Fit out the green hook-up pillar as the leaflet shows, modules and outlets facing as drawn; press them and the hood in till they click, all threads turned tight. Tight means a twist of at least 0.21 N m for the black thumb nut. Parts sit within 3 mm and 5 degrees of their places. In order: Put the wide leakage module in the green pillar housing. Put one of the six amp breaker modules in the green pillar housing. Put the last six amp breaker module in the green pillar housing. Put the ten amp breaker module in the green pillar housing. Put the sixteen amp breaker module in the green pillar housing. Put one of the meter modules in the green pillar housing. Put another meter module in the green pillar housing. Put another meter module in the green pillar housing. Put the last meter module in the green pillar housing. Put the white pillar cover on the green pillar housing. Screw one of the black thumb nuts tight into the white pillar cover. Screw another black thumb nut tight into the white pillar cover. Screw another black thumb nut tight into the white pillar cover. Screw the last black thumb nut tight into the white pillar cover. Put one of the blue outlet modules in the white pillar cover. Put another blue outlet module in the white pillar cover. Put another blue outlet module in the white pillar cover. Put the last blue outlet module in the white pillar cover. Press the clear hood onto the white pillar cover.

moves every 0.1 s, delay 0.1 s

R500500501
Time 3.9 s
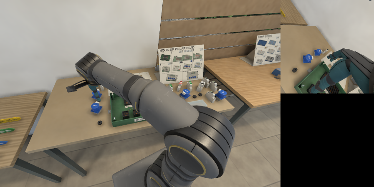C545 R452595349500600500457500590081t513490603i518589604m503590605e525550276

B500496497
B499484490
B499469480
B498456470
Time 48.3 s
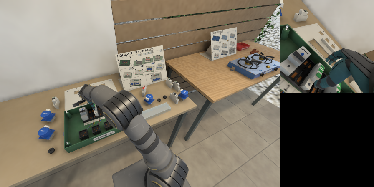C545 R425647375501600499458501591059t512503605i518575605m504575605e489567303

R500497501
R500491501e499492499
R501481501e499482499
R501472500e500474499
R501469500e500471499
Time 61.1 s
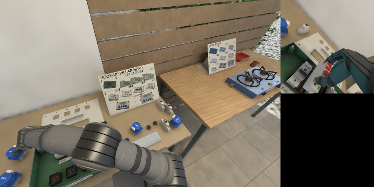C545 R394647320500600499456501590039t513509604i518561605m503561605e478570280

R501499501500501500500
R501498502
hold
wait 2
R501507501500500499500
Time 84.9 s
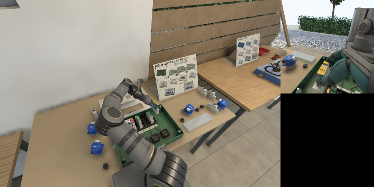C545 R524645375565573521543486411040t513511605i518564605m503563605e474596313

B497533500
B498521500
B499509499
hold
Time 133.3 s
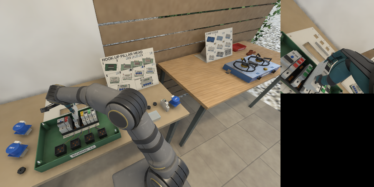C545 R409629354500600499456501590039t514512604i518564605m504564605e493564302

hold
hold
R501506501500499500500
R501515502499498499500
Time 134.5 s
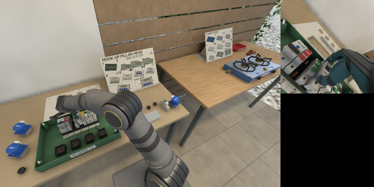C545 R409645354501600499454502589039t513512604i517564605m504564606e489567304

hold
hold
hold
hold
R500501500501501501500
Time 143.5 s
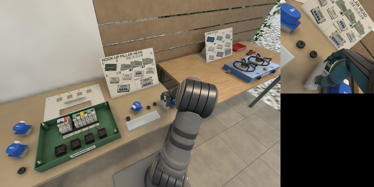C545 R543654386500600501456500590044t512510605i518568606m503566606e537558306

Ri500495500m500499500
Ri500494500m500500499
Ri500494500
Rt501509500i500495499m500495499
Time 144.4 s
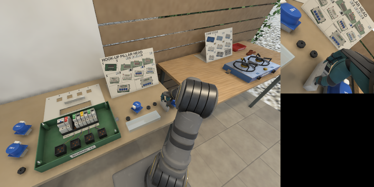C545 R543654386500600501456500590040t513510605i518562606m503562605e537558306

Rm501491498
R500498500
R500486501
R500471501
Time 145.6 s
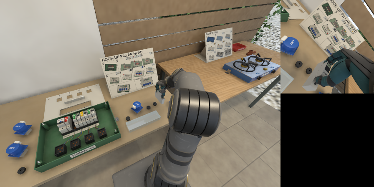C545 R528628383500600501456499590039t513510604i517562605m504562605e527552289

R428498481
R428499481
R428499481
R427499481500500500500
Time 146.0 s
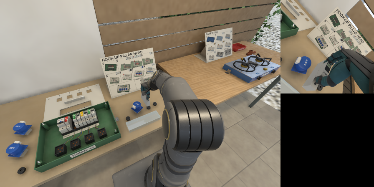C545 R503627375500600500456500590039t513510604i517562605m504562605e523550281

R427500480
R427500481
R427499481t500524495
R427499481
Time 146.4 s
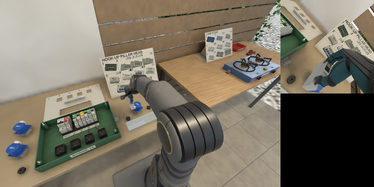C545 R483627370501600500456500590039t513510604i517562605m504562605e522550280

R427500480499500501500
R429500481
R439503484
R453505488
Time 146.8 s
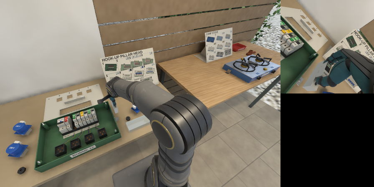C545 R460627363501600499455501590039t512510604i517562605m504562606e519551285

R471505493
Rt502524496i500486497m500490497
hold
hold
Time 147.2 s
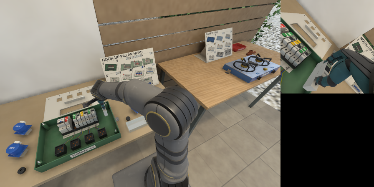C545 R448629360500600499456501590039t512510604i518562605m504562606e517552291

hold
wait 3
R502500501
hold
Rt503524496
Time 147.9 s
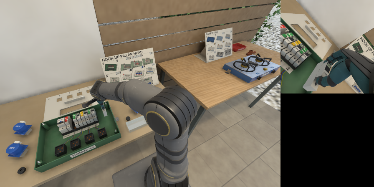C545 R447629360500600499456501590039t512510604i518562605m504562605e517552291

hold
hold
B501503500
B504513500
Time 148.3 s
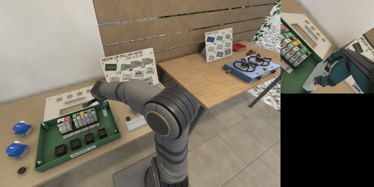C545 R448629360500600499456501590039t513510605i518562606m504562605e517552291

B507527501
B511541501
B514551501
R498500500 B516556501
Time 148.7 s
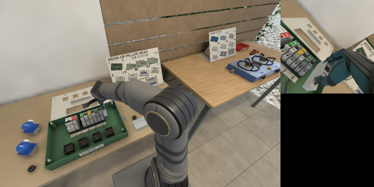C545 R447629360500600499456501590039t513510605i518562606m504562605e516552291

B516557501
B515555501
B513549501
B510539501
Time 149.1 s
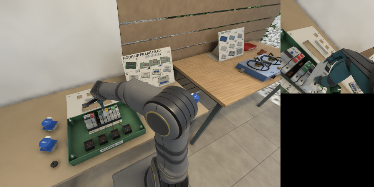C545 R448629360500600499456501590039t513510605i518562606m504562605e518552291

B507525500
B503511500
hold
hold
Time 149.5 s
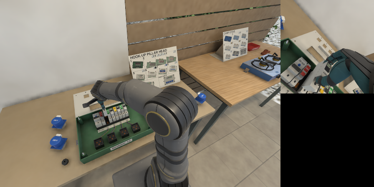C545 R448629360500600499456501590039t513510605i518562606m504562605e518552291

hold
hold
R497503499500501499500
R495507498501501499500
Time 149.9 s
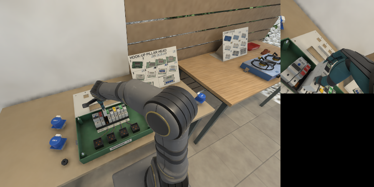C545 R447629360500600499456501590039t513510605i518562606m504562605e517552291

R494510498
R497514499
R499523500500500499500
R500532500
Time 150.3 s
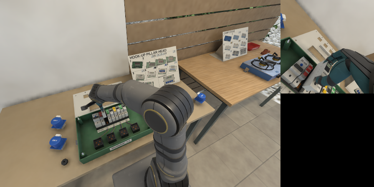C545 R446632359501600500457500590039t513510605i518562606m504562605e516553292

R500535500
R501531500
R501524500
R501518500
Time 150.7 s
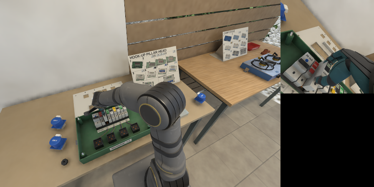C545 R446643359502600500456501590039t513510605i518562606m504562605e513554297

hold
R500505500
hold
hold
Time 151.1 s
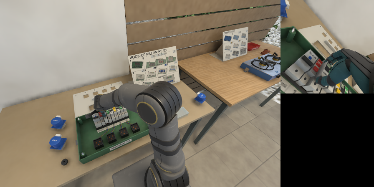C545 R446646359502600500456501590039t513510605i518562606m504562605e512555299

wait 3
R501500501
R501503501
R502505501
R501507501
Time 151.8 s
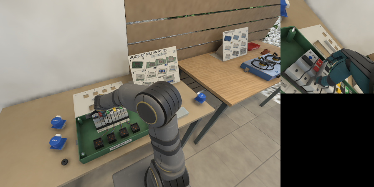C545 R446647359502600500456501590039t513510605i518562606m504562605e512555299

R501507501
R500507500
R501507500
R501508501
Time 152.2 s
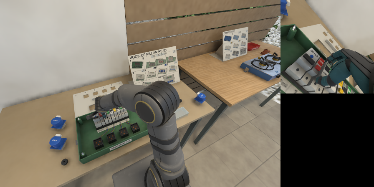C545 R446649359501600500456501590039t513510605i518562606m504562605e511556300

R501509501500500500500
R501510500
R501511500
R501512500
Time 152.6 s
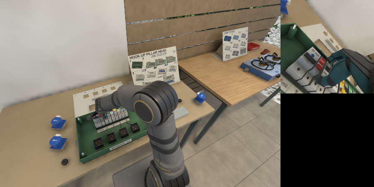C545 R446650360501600501456500590039t513510605i518561605m504562605e510556301

R501512501
hold
hold
hold
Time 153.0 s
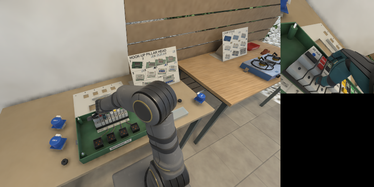C545 R446651360501600501456500590039t513509605i518561605m504561605e509557301

hold
R501505501
R501501501
R501498501
R501496501
hold
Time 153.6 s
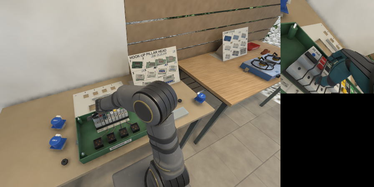C545 R446651359501600500456500590039t513509605i518561605m504562605e510556301

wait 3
Rt500518497i499489497m500493498
R500499501t500506500i500496500m500498500
Rt500499500i500501500m500501500
Rt500499500i500502500
R501496500t500499500i500502500m500502500
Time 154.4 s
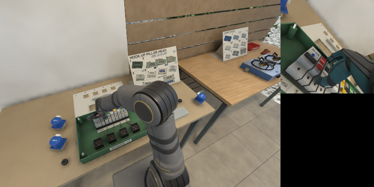C545 R446651359501600500456500590042t513508605i518562606m504562606e510556300

R501491500t500499500i500503500m500503500
R501482500t500496500i500507500m500507500
R500475500t500493500i500511500m500511500
R500478500t500495500
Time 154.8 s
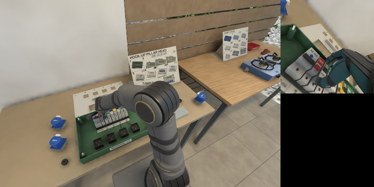C545 R446648359501600500456500590048t513506605i518566606m504566606e511556299

Rt500499500
Rt500502500
hold
hold
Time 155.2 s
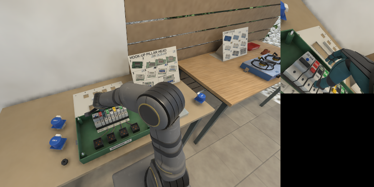C545 R446643359501600500456500590060t513502605i518575606m504575605e513554297

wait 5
R498491504t499504500i500496500m500494500
R496484511t499510500i500490500m500489500
R489484528t500511500i500490500m500488500
R484490546t500510500i500489500
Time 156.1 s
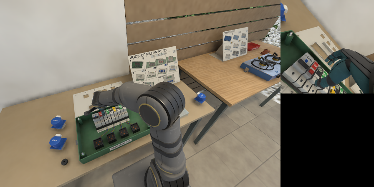C545 R445641360501600500456500590052t513506605i518571606m504570606e513554297

R479496559500500501500t500509500i500494500m500494500
R477499565t500503500i500495500
R476500566t500504500e484537551
R476502567t500504499i500496499m500497499e482544549
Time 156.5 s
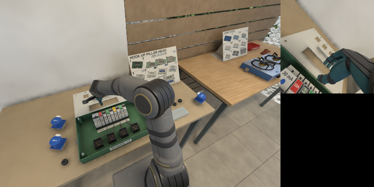C545 R439638376501600500456501590031t513517605i518561606m504561606e510561309

R476506567t500502500i500500499m500500499e478551546
R477512565501500501500e473559541
R480524558i500502500m500501500e471563534
R483536548e472565526
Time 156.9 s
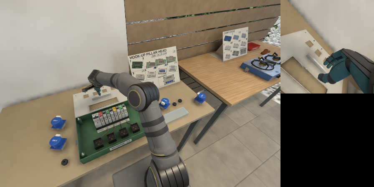C545 R431640396501600499456501590027t513519605i518559605m504559605e503576324

R490541532
R494539517
R498527507
hold
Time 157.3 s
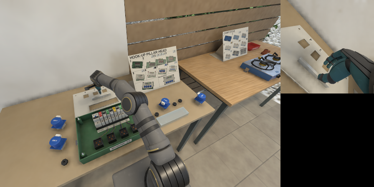C545 R427652409501600500456501590028t513519605i518560605m504560605e495595331

hold
hold
hold
hold
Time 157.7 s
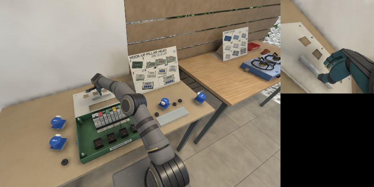C545 R426655409500600500456500590028t513519605i518560605m504560605e495595331

R501512500500501501500t500504499i500498500m500498500
R501523500t500507499i500496500m500496500
R501528499m500496500
R500524500t500504500i500496500m500496500
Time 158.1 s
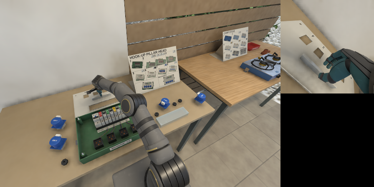C545 R426659409500600500457500590022t513523604i518558605m504557605e495596332

R501515500t500503500i500496500m500496500
R500508500i500496500m500496500
Rt500503500i500496500m500496500
Rt500503500i500496500m500496500
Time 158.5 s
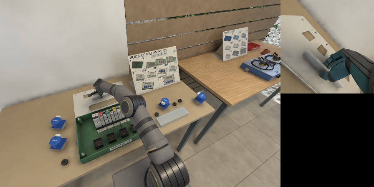C545 R426664409500600500457500590013t513527604i518552605m504552605e494598332

Rt500503500i500496500m500496500
Rt500499500i500496500m500496500
Rt500498500i500496500m500496500
Ri500495500m500496500
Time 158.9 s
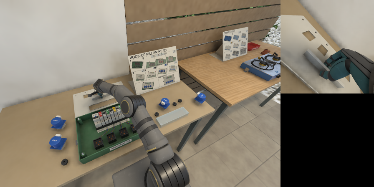C545 R426664409500600500457500590008t513527604i518548605m504548605e494598332

Ri500495500m500495500
Ri500495500m500499500
Rt501508498i499496498m500498499
Rt502517494i499491495m500496497
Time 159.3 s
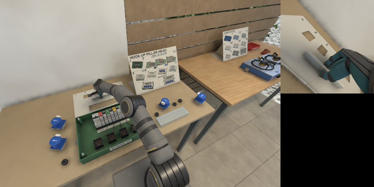C545 R426664409500600500457500590007t513526604i518544606m504545605e494598332

Rt502523491i498487493m500493496
R501499500
hold
Ri502487494
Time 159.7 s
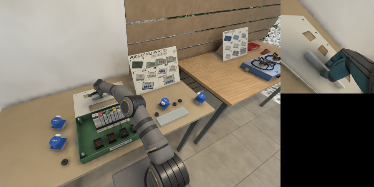C545 R426664409500600500457500590003t512529604i514544604m503544605e494598332

hold
Ri502486494
R501498500
hold
Ri497488494
hold
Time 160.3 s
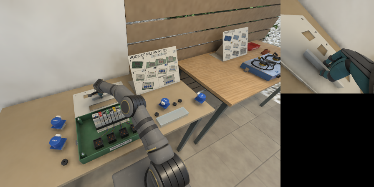C545 R427664409500600500457500590003t514528604i521543605m503544604e494598332

hold
R501498500t499513497i495492496
hold
hold
hold
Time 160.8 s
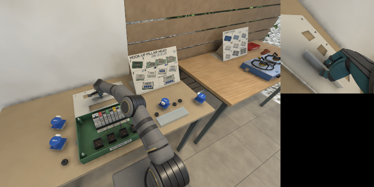C545 R427664409500600500457500590003t513528605i519543605m503544604e494598332

hold
hold
Rt500513497
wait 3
R501497500
R501496500
R501492500
R501487500
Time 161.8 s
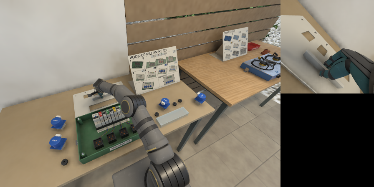C545 R427664409500600500457500590003t513528606i518544605m503544605e494598332

R500480500
R500474500
R500466500
R501462499
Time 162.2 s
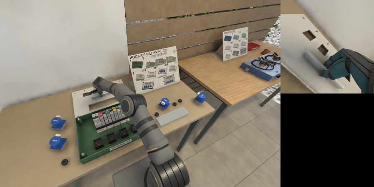C546 R427659409500600500457500590003t513528606i518543605m503544604e495596332

R501459500
R501459500
R501461500
R501464499
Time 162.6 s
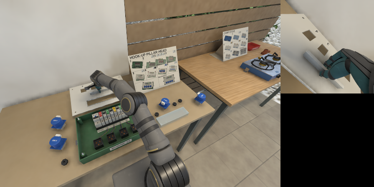C546 R426646409500600500457500590003t513528606i518543605m503544604e495592330

R501470499
R501476500
R501485499
R501491500
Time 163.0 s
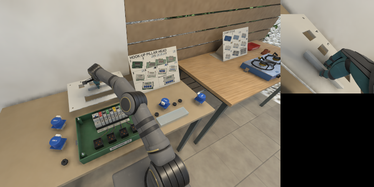C545 R427638409500600500457500590003t513528606i518543605m503544604e495590329

hold
hold
hold
R502496495500492500500
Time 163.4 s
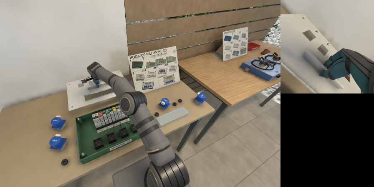C545 R427636409500600500457500590003t513528606i518543605m503544604e495590329

R503493491500485500500
R504492486500478500500
R505492485499476500500
R505493484499474500500
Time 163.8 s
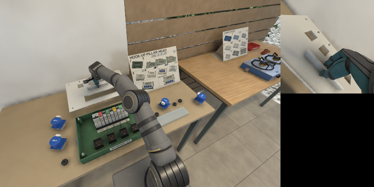C545 R427635406500600500443500582003t513528606i518543605m503543604e500586330

R505493484499474500500
R505494483500474500500
R505494483500474500500
R505495483500474500500e519505509
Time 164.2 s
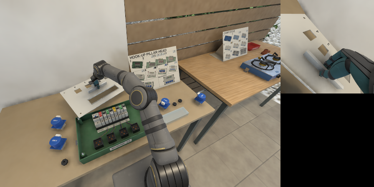C545 R428634402500600500425501566003t513527606i518543605m503543604e505585331

R504495484499473500500e515510509
R505495484499474500500
R505494484499474500500
R505495483500474500500
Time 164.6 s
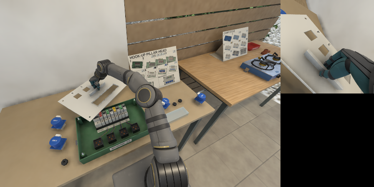C546 R430633397501600500409501542003t513527606i518543605m503543604e511587334

R505495483500474500500
R506496483500474499500
R507496484499474499500
R507497484499474499500
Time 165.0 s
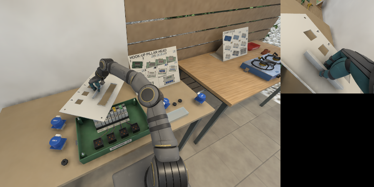C545 R431632391501600500401501514003t513527606i518543605m503543604e512589335

R507496484499474500500
R508497483500474500500
R508497483500474500500
R509498483500473499500
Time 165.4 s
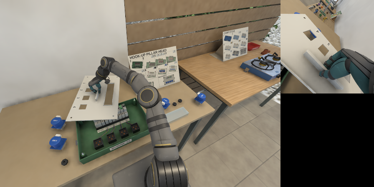C546 R433631386502600500401502486003t513527606i518543605m503543604e511592336

R509498483500474499500
R510499483500474499500
R511499483500474500500
R512500483500474500500
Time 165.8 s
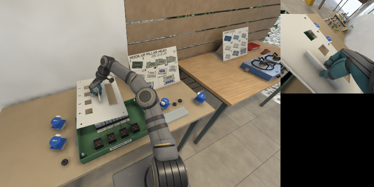C545 R436631381502600501409503458003t513527606i518543605m503543604e509594337

R513500483500474499500
R514500483500474499500
R515501483500474499500
R515502483500474499500
